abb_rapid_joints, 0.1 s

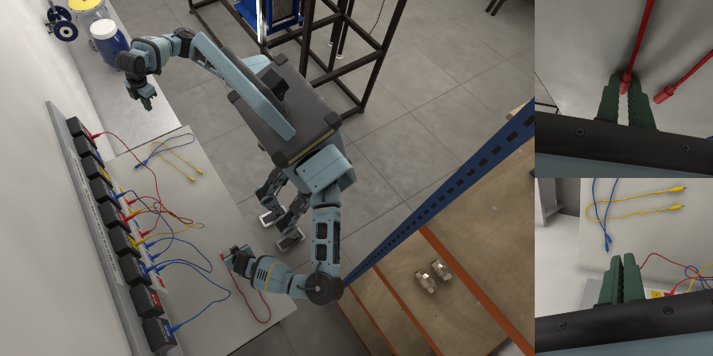R joints 122 71 -75 108 101 -108 13, 428 -397 1141, 7 4 -100, -43 90 0, 3. L joints 88 60 -102 112 88 -41 -43, 394 198 795, 1 -50 -86, 100 3 0, 12. Torso joints 454. Base. Camera 452 580 2128, -24 -41 -88, -86 51 -1
T_ROB_R: MoveAbsJ [121.8,71.5,-75.4,107.6,100.7,-108.3,13.3], vmax, fine, tool0;
T_ROB_R: g_MoveTo 3.1;
T_ROB_L: MoveAbsJ [88.3,59.5,-102.1,111.8,88.1,-41.3,-43.1], vmax, fine, tool0;
T_ROB_L: g_MoveTo 11.6;
Set_torso [454.1];
Set_base [0.0,0.0,0.0];

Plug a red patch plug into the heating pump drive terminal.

T_ROB_R: MoveAbsJ [121.9,71.4,-75.3,107.5,100.8,-108.3,13.3], vmax, fine, tool0;
T_ROB_R: g_MoveTo 6.5;
T_ROB_L: MoveAbsJ [88.2,59.4,-102.2,111.8,88.3,-41.4,-43.1], vmax, fine, tool0;
T_ROB_L: g_MoveTo 0.0;
